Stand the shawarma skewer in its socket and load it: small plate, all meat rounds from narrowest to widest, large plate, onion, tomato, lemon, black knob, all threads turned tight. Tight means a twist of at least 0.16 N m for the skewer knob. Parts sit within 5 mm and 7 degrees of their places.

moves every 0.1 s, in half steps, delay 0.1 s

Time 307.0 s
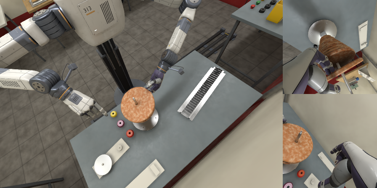C561 R432628299512599493586486452060t515495624i515598625m506543574r490541566l479539559e323576326 L487659335432492427506400505031t513499624i520452621m505452620r490462559l479462554e552607441

L516520520i500501500m499498499
L518520522i500503500m499501501
L521514525i500507499m499502502
L526506530i499508499m500503501
L530500535501494506500t500497500i499505499
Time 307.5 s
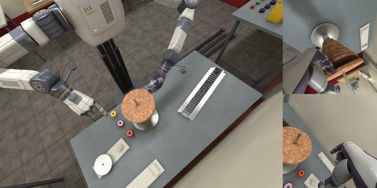C561 R432628299512599493586486452060t515495624i515598625m506543574r490541566l479539559e323576326 L491663339432492427506400505033t513499624i521452622m505450620r490462559l479462554e551610447

L531496537503486517500t501492500i500499500m500501500
L528498534504476529500t501490500i500496500
L521498527506466542500t501491500
L516500520508462549500t501494500
L513500515507462553500
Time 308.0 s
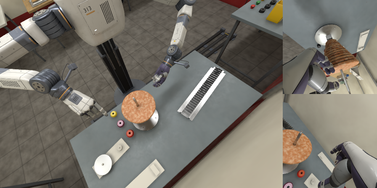C561 R432628299513599493586486452060t515495624i515598625m506543574r490541566l479539559e323576326 L499662347447483417524403504021t514489624i520454621m505452620r490462559l479462554e550613462

L512498513507464553500
L512498511507466555500
L512494511507466553500t500499500
L510494510507466555500
L507490507507468555500
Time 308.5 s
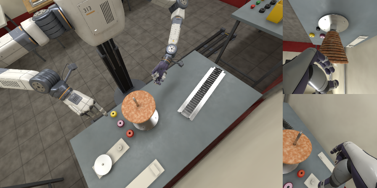C561 R432628299513599493586486452060t515495624i515598625m506543574r490541566l479539559e323576326 L504661350487474404564424512019t515486624i520453621m505452620r490462559l479462554e541624474

L507490506509470555500
L507486506509472555500
L507484506509472557500
L507484506509472557500
L507482506511474555500
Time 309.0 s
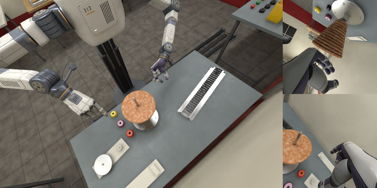C561 R432628299513599493586486452060t515495624i515598625m506543574r490541566l479539559e323576326 L508658352524486404588461527018t515486624i520453621m505452620r490462559l479462554e532632482

L507480506511474555500
L507478506511474557500
L507478506513474558500
L509474504513476558500
L509474504513476556500
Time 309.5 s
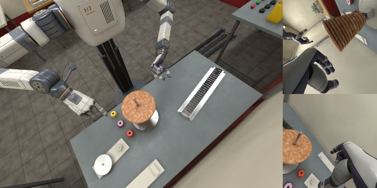C561 R432628299513599493586486452060t515495624i515598625m506543574r490541566l479539559e323576326 L511654353546515412588504547018t515486624i520453621m505452620r490462559l479462554e525636487

L509474504515476556500
L507474504517476557500e478520496
L509472504517476557500e480522490
L509472504517476555500e485520485
L512468502517476555500
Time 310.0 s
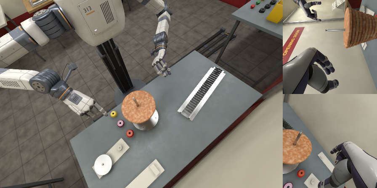C561 R432628299512599493586486452060t515495624i515598625m506543574r490541566l479539559e323576326 L513649355546551428565536567018t515486624i520453621m505452620r490462559l479462554e520640486

L510468502519476557500
L510470502519476555500
L512470502519476555500
L511468504521476555500
L511470504524476554500
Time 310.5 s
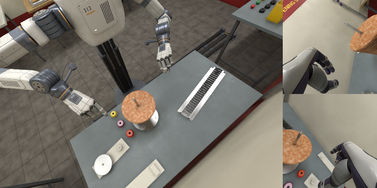C561 R432628299512599493586486452060t515495624i515598625m506543574r490541566l479539559e323576326 L515642357526581447527546584018t515486624i520453621m505452620r490462559l479462554e520644478

L509470504524474554500
L512472502526474552500
L512472502526476552500
L510472502526476552500
L509474504528474551500
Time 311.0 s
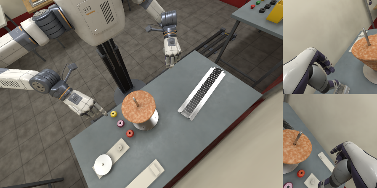C561 R432628299512599493586486452060t515495624i515598625m506543574r490541566l479539559e323576326 L516635358492595469488530595018t515486624i520453621m505452620r490462559l479462554e524645463

L507476504528476545500
L505480503523480537500
L504486503515486526500
hold
L500498500502498502500
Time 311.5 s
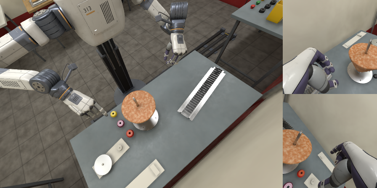C561 R432628299512599493586486452060t515495624i515598625m506543574r490541566l479539559e323576326 L517629360462591484464501593018t515486624i520453621m505452620r490462559l479462554e527642451

L500500500
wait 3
L500502500
Le495504497
L500502500
hold
